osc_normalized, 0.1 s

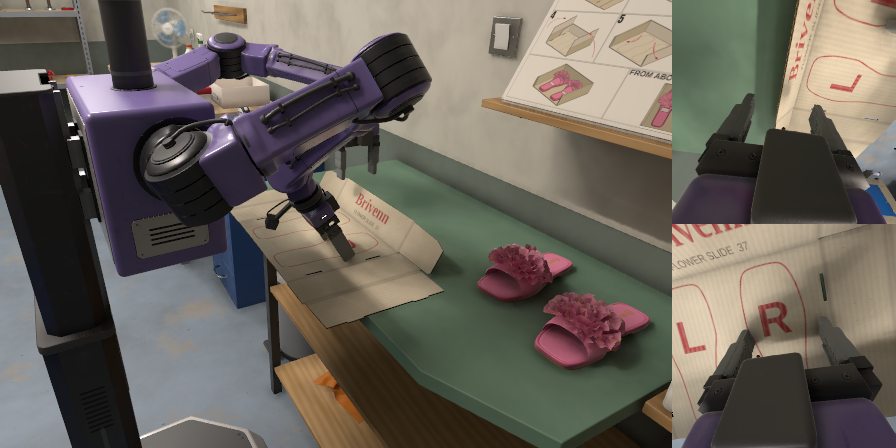R 401 -48 840, 49 -4 -87, -8 -100 0, 94. L 558 118 927, 1 0 -100, -100 5 -1, 80. Base. Camera -77 -839 1335, 46 77 -44, 86 -51 2

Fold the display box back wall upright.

[0.000, 0.000, 0.000, 0.000, 0.000, 0.000, -1.00, 0.003, 0.003, 0.002, 0.000, 0.000, 0.000, -0.69, 0.000, 0.000, 0.000]
